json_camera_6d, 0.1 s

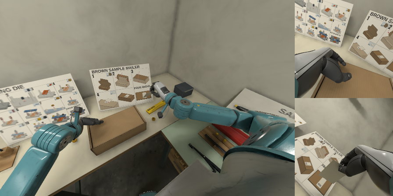R 30 -41 577, -36 4 93, -32 -95 -8, 0, tips 15 40 123, 21 51 125, 4 53 125. L -255 119 510, 54 12 83, 83 5 -55, 17, tips 15 -25 124, 16 -70 125, 7 -43 74. Base. Head -31 42. Camera 568, 0 -74 -67
{"right": {"position": [0.030, -0.041, 0.577], "rotation": [-0.877, 0.323, -0.356, -0.317, -0.945, -0.078], "gripper": 0.000, "thumb": [0.015, 0.040, 0.123], "index": [0.021, 0.051, 0.125], "middle": [0.004, 0.053, 0.125]}, "left": {"position": [-0.255, 0.119, 0.510], "rotation": [0.109, -0.992, 0.067, 0.834, 0.055, -0.549], "gripper": 0.017, "thumb": [0.015, -0.025, 0.124], "index": [0.016, -0.070, 0.125], "middle": [0.007, -0.043, 0.074]}, "base": [0.000, 0.000, 0.000], "head": [-0.540, 0.732]}

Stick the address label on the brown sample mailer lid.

{"right": {"position": [-0.018, -0.014, 0.547], "rotation": [-0.873, 0.332, -0.359, -0.322, -0.943, -0.088], "gripper": 0.000, "thumb": [0.016, 0.049, 0.120], "index": [0.020, 0.044, 0.122], "middle": [0.004, 0.049, 0.123]}, "left": {"position": [-0.255, 0.119, 0.510], "rotation": [0.108, -0.992, 0.066, 0.834, 0.055, -0.549], "gripper": 0.017, "thumb": [0.015, -0.024, 0.124], "index": [0.015, -0.070, 0.125], "middle": [0.007, -0.043, 0.074]}, "base": [0.000, 0.000, 0.000], "head": [-0.539, 0.732]}
